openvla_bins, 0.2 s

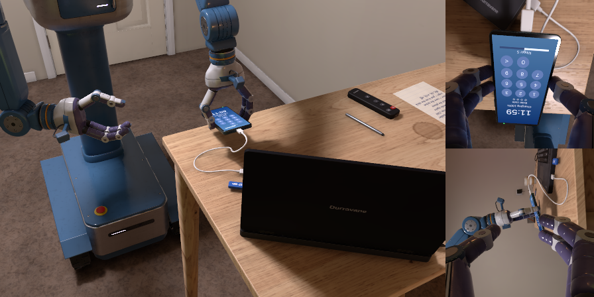R -234 -74 995, 100 -1 -1, 1 76 65, 50, tips 0 -34 145, 12 33 146, -12 33 146. L 15 -74 1067, 10 86 51, -90 29 -31, 69, tips 0 46 146, 12 -40 147, -12 -41 147. Camera 705, 3 -77 -63

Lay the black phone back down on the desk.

128 128 128 128 128 128 101 128 128 128 128 128 128 128 128 128 134 127 134 133 152 141 110 128 128 128 128 128 128 128 128 128
